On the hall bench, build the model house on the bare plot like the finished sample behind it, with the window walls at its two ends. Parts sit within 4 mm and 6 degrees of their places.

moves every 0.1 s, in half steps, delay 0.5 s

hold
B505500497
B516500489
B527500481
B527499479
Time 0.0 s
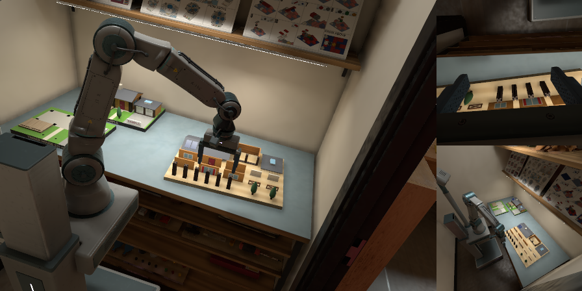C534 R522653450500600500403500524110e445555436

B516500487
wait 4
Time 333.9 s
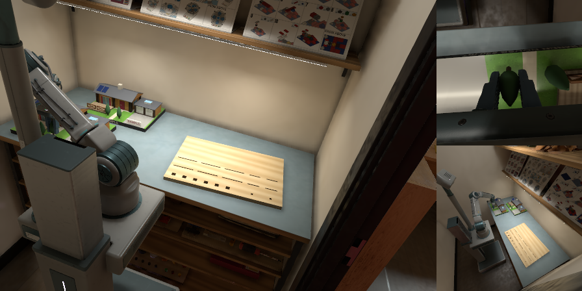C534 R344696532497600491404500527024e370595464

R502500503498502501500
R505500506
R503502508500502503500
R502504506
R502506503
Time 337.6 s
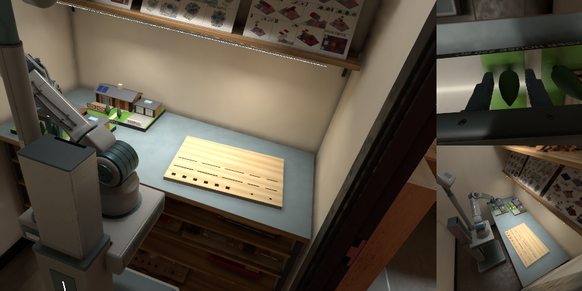C534 R345702533498600500404498528042e368596463

R500434500
R499416498
R500406500
R498402504
R492406506e519474488
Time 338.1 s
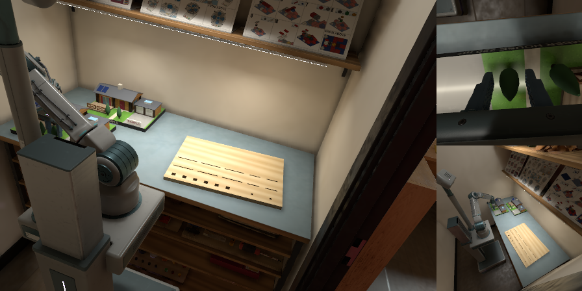C534 R345698533498600500404498528042e369594461

R488414511e511486494
R484424515499500498540
R483440518500500497540
R485458516500498497540
R487472512499498498528
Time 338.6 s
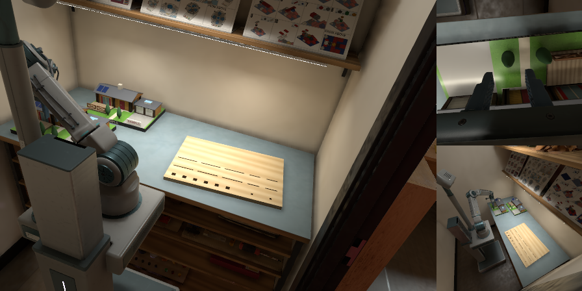C534 R344674533498600500404498528042e375584457

R492482509
R495490506
hold
R498498501
hold
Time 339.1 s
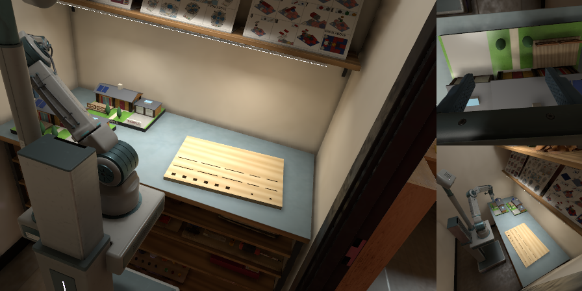C534 R340657537500600500404500527109e376585459

hold
hold
hold
hold
hold
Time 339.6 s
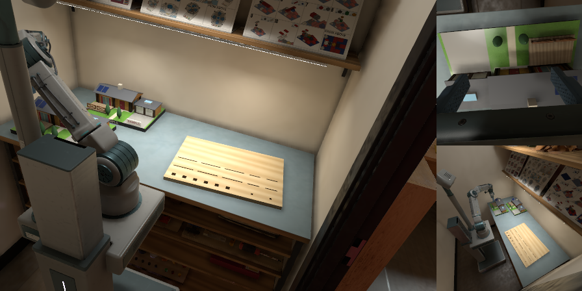C534 R339655539500600500404500527110e376585460

hold
hold
hold
hold
hold
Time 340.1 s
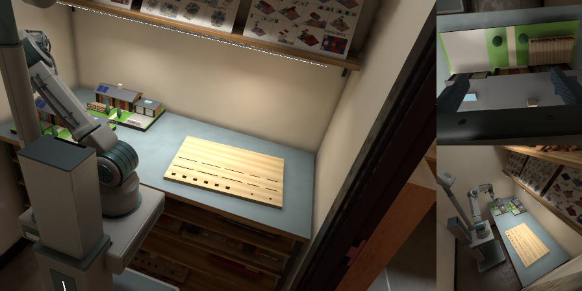C534 R339655538500600500404500527110e376585460

hold
hold
hold
hold
hold
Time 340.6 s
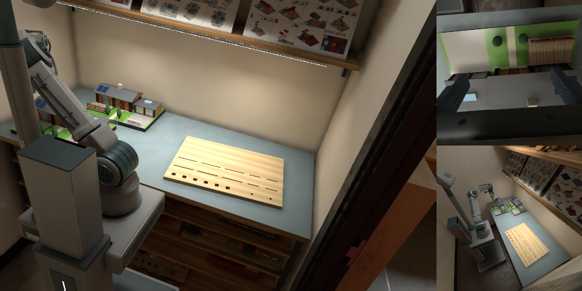C534 R339655539500600500404500527110e376585460

done
